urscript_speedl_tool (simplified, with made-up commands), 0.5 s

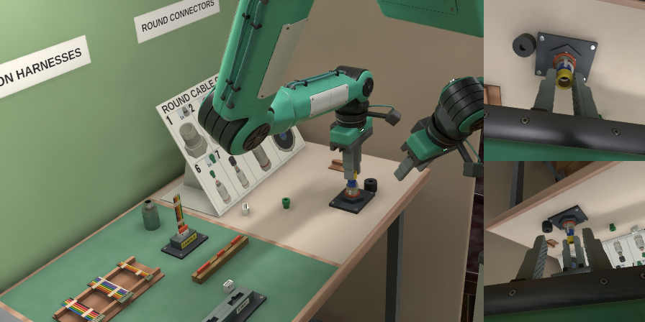R 279 573 1006, -29 83 48, -85 0 -53, 45. L 189 650 1151, 1 100 0, -60 0 -80, 21. Base. Camera 1528, -4 46 89, 100 9 0

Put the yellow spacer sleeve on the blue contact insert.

right: speedl(in_tool([0.000, 0.000, 0.000, 0.00, 0.00, 0.00]), a=5)
right: rq_move(152)
left: speedl(in_tool([0.000, 0.000, 0.010, 0.00, 0.00, 0.00]), a=5)
left: rq_move(214)
set_base([0.000, 0.000, 0.000])
